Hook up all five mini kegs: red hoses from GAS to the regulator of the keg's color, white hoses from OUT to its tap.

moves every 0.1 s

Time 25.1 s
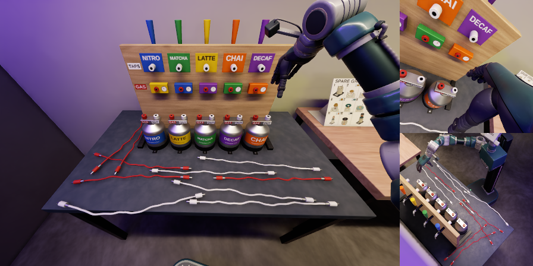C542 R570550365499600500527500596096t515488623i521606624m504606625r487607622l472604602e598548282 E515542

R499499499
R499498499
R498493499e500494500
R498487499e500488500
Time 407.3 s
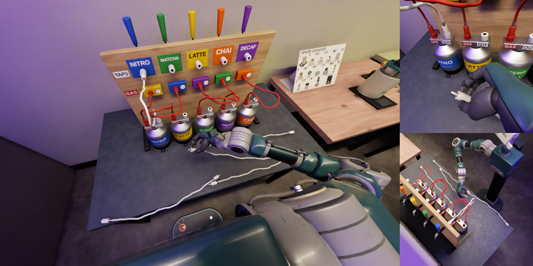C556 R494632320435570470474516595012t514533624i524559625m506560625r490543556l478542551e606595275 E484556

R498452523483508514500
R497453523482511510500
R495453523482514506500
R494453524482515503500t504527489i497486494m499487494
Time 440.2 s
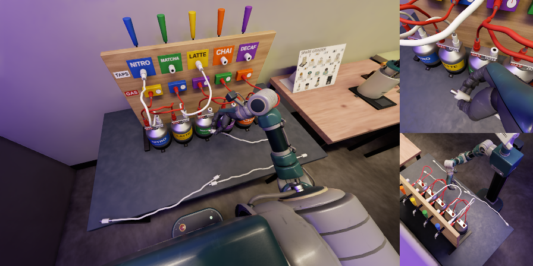C556 R517616332454578459472532591011t516534623i522560625m509560624r490543556l478542551e583621274 E484556

R503450484485504509500t504532485i499484494m496483492e537461519
R501449486485506508500t504531486i498485494e534459517
R498448489485507507500t504530487i497487495e521466519
R496449493486508506500t504529488m496484492e515468520
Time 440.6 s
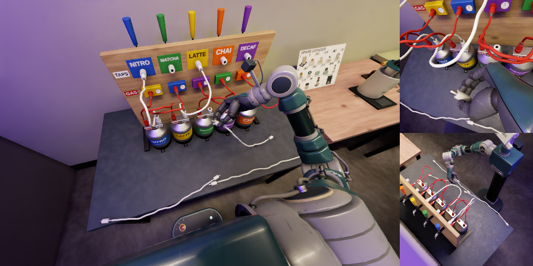C556 R517594325441562448475547584011t516533623i524560625m509560625r490543556l478542551e596605282 E484556

R492453499487509505500t504528488e512467522
R489458505488510503500i497488495
R485465513489510501500m498485492
R480471519490511500500
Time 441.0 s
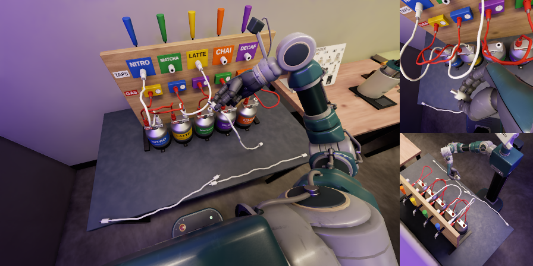C556 R513575328431550447484561578012t516533623i523560625m507560625r490543556l478542551e597592294 E484556

R475476527489514499500i498486495
R472481533488516497500t505530487i498485495m499484492e477480534
R470488536488518495500t504527488i498487495m499485492e476476532
R470493537489520493500t504523491i498489496m498487494e473478530
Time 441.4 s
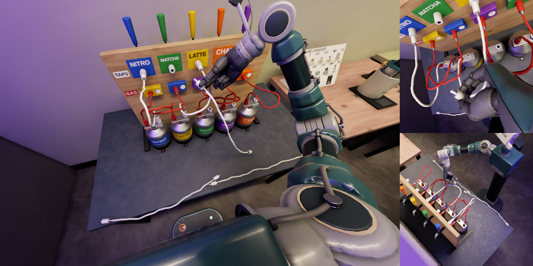C556 R501567342422544456504574567012t516533623i524560625m508560625r490543556l478542551e587583309 E484556

R471498535489521491500t504525490i498488496m497486493e475476526
R473502533489521490500t504528488i498486495m498485492e473476524
R474506530490521489500t504530487i498485494m500484492e476476520
R475511528491520489500e475476518
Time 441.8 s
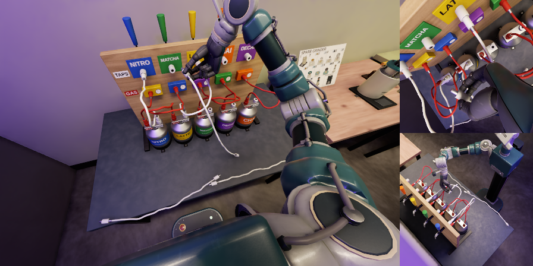C556 R489568358417550473534581547012t516534623i524561625m506560625r490543556l478542551e575572320 E484556

R476516527492519489500e475479515
R476521525493518489500e470485514
R478524523494514491500t504527489i497487495m497485492e471493511
R481524520496510493500t503524491i498489496m497487493
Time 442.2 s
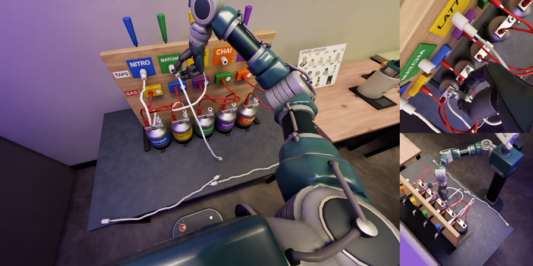C556 R480577371421560487556579526012t516533624i524560625m507560625r490543556l478542551e563565326 E484556

R486519519498507496500t503521493i498490497m498488495
R489512517499504498500t503523491i498489496m500488494
R492506515499502499500t503523491m500489495
R494502512500501499500t502522492
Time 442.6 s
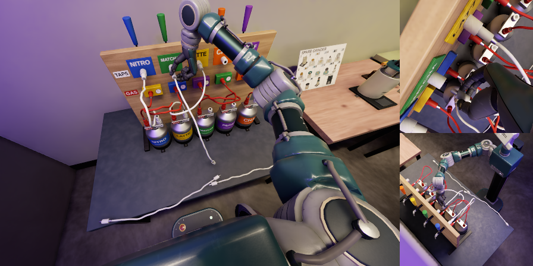C556 R475583379423563491561577520012t517533624i523561625m506560625r490543556l478542551e554565328 E484556

R497500507
hold
hold
hold
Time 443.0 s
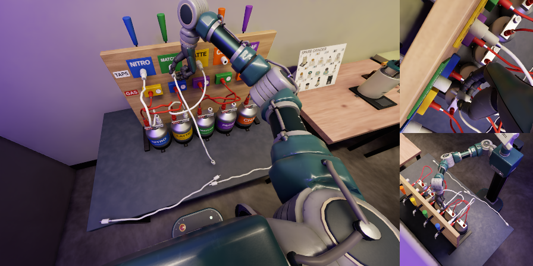C556 R475583381423564491561577520012t516533624i523560625m505560625r490543556l478542551e553564329 E484556

hold
hold
Rt502523491
hold
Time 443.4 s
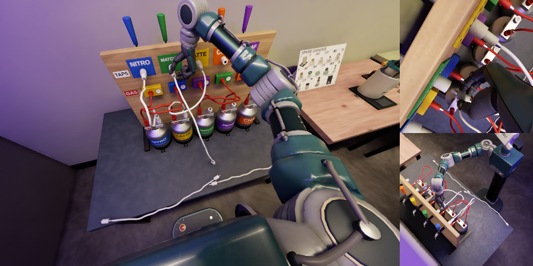C556 R475584381423564491561577520012t516533624i523560625m505560625r490543556l478542551e553564329 E484556

R499501500502500501500
R499502501503500501500
R499501502
R498500503501500500500
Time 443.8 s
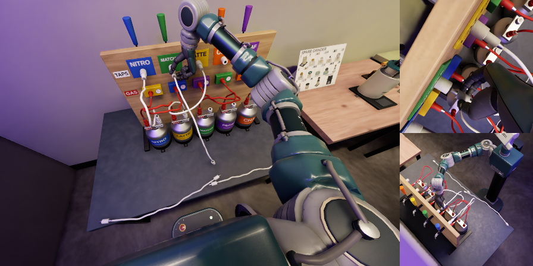C556 R475584382423563493560577522012t516533624i523561625m505560625r490543556l478542551e553565328 E484556

R497500504
R498500504
hold
R499499500t503525490i499488496m500487494
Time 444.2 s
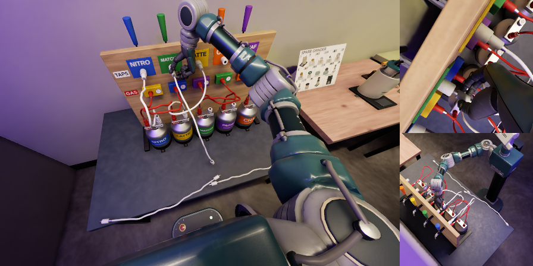C556 R474584384423563493560577522012t515533624i523560625m505560625r490543556l478542551e552565329 E484556

Rt504529488i498486495m500485493
Rt504532485i498484494m500484491
Rt505535483i497482493m499482490
R498498502500500500500t505537481i497482492m499481489
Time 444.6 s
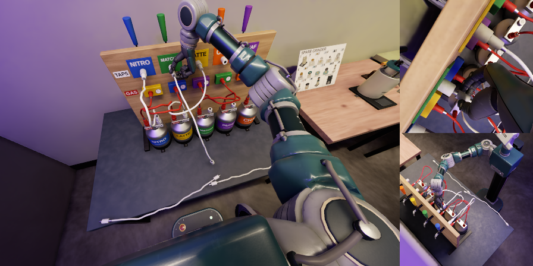C556 R474584384423563493560577522011t515533624i524560625m505560625r490543556l478542551e552565329 E484556

R497498505499500500500
R495498507t506538480i497481492m504482490
R494498510
R494498510
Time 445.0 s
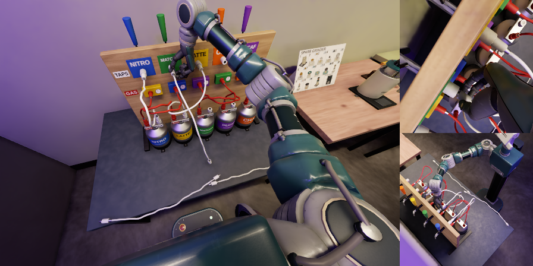C556 R473584387423563492561577521011t513534623i521561625m501559624r490543556l478542551e548563330 E484556

R494498509
R494498508i500479491m505482491
hold
R495498506501500500500
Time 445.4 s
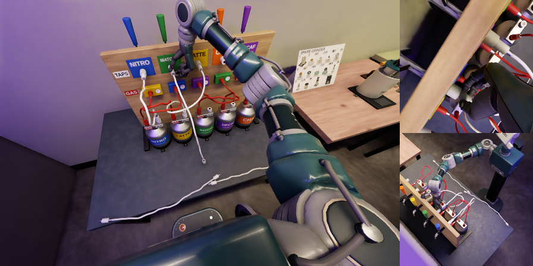C556 R472584389423564491561577521011t513534623i523561625m503560625r490543556l478542551e546562331 E484556

hold
hold
hold
hold
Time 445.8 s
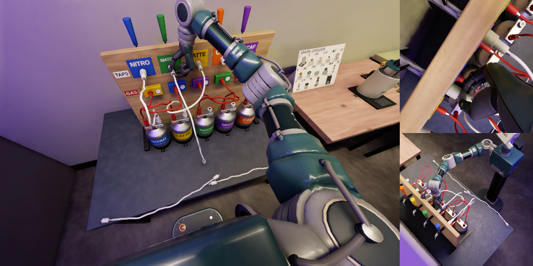C556 R472584389424564491562576520011t513534623i523561625m504561625r490543556l478542551e545562331 E484556

R498499500
R500500495
R500500495
hold
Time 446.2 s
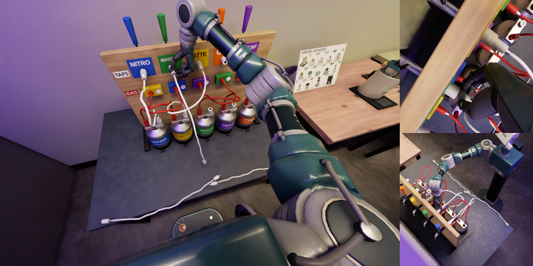C556 R473584387423564492561576521011t515534623i525560625m505560625r490543556l478542551e549563329 E484556

hold
R499500497
Rt502529487i497485494m500486493
Rt500510497i499495498m500495498
Rt500499500i500501500m500501500
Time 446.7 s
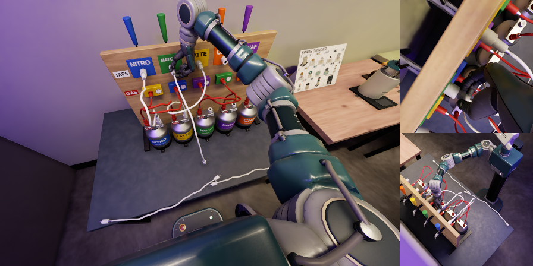C556 R474584386423563492561576521012t516533624i525561625m505560625r490543556l478542551e550564329 E484556

Rt500499500i500501500m500501500
Rt500499500i500502500m500502500
Rt499499500i500502500m500502500
Rt499495500i500505500m500506500r500499501l500499501
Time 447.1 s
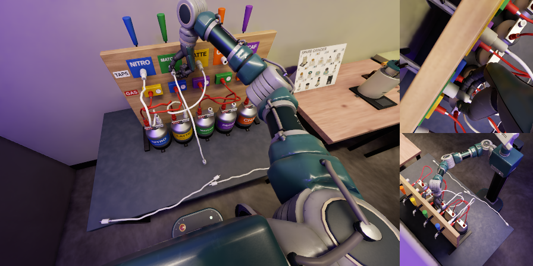C556 R474584386423563492561576522017t517531624i525563625m505563625r490543556l478542551e550564329 E484556

Rt498488500i499510500m500511500r500499502
Rt499484500i499514500m500515500r500498506l501498505
Rt500485500i499515500m501515500r500499504l501499503
Rt500490500l501499506
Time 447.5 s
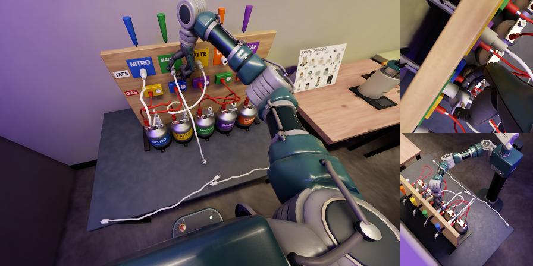C556 R474584386423563492561576522046t515516624i524578626m505578625r490541560l479540555e550564329 E484556

Ri500505500r500498503
Rm500501500r500498503l500499504
Rr500499503l500500502
Rl500500501
Rr500501501
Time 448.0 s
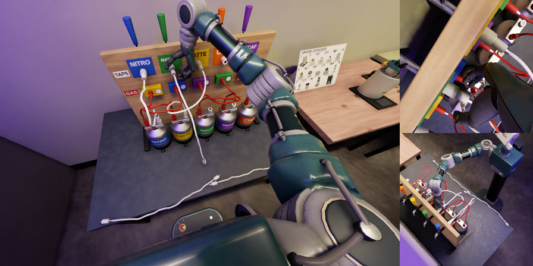C556 R474584386423563492561576522056t515511624i524582626m506582625r490539564l478539559e550564329 E484556

R500498499r500501501
R506493500r500501501
R512488500r500501501
R518484495500500501500r500500501
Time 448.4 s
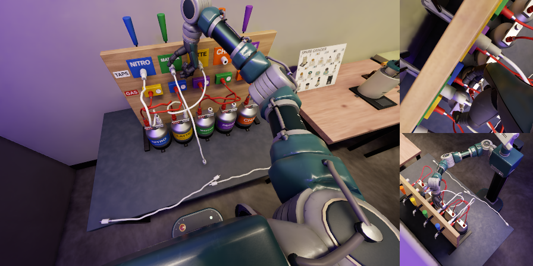C556 R477581386423563492561577521056t515511624i524582626m506582625r490540565l478539559e551563329 E484556

R521481487500499502500
R522481475500496506500e533503492
R520484463500494510500e540510488
R517489456500491515500e543519483
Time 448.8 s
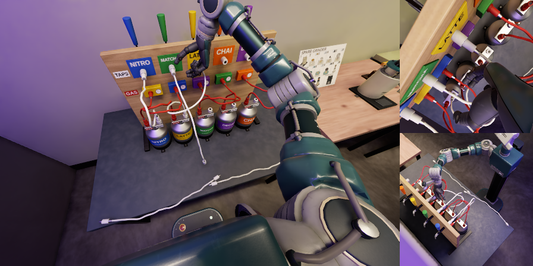C556 R486573374417554488550583525056t515511624i524582626m506582625r490540566l478539559e565564325 E484556

R513493452501488520500e545526477
R511497451502485523500
R511501450503484524500
R511507447504484525500
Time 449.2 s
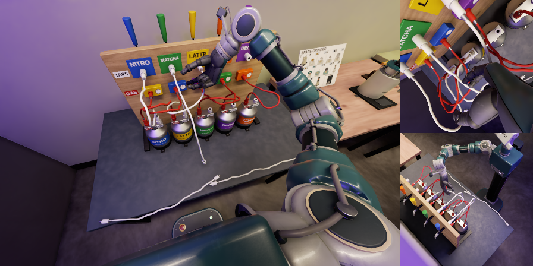C556 R491572353408525470514592536056t515511624i524582626m506582625r490540566l478539559e584576313 E484556

R511513445506485525500
R512520448508486522500e544517448
R512527453509488519500e541506448
R512535460510490516500
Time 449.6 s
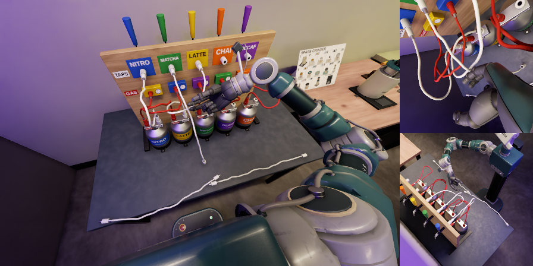C556 R496581331411502454477586547056t515511624i524582626m506582625r490540566l478539559e603583292 E484556

R513542467511492513500
R513549474514494511500
R514556478517496509500
R515560482519499507500
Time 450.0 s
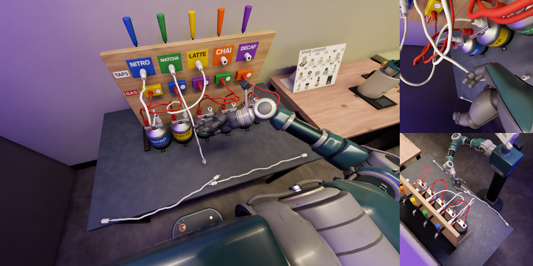C556 R502603320415499447461568562056t515511624i524582626m506582625r490540566l478539559e612586273 E484556

R515561486520502504500
R515562489522505501500
R515561491525508499500
R514559493526510497500
